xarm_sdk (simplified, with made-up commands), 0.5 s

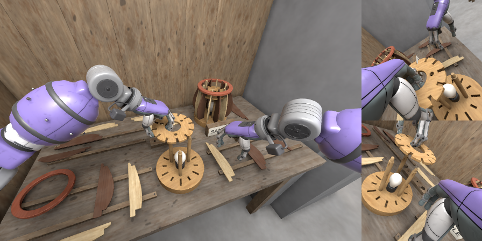R 434 -186 180, 2 2 -100, 78 62 2, 62, tips 15 8 124, 24 86 126, 6 85 125, -10 40 66. L 485 52 231, 3 -1 -100, -45 89 -2, 43, tips 15 -17 124, 23 -76 125, 6 -76 125, -10 -42 56. Base. Camera 147 -4 558, 77 -4 -64, -5 -100 0
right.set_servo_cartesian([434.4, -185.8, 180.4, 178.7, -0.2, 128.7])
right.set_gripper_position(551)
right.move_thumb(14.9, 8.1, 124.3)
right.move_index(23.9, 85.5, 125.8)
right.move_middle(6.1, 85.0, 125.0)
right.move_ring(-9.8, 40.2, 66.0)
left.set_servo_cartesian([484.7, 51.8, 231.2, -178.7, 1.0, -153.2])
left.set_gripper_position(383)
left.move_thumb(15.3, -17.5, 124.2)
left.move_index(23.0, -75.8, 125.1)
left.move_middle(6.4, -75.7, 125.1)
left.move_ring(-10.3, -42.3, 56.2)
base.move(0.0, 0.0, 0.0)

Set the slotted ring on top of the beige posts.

right.set_servo_cartesian([434.5, -185.7, 180.1, 178.7, -0.2, 128.7])
right.set_gripper_position(550)
right.move_thumb(14.9, 8.3, 124.3)
right.move_index(23.8, 85.7, 125.8)
right.move_middle(6.0, 85.2, 125.0)
right.move_ring(-9.8, 40.7, 65.9)
left.set_servo_cartesian([457.4, 31.9, 218.3, -178.9, 0.9, -165.6])
left.set_gripper_position(255)
left.move_thumb(17.1, -38.8, 120.0)
left.move_index(22.5, -64.6, 123.2)
left.move_middle(5.7, -64.7, 122.2)
left.move_ring(-10.3, -42.4, 56.1)
base.move(0.0, -0.2, 0.0)
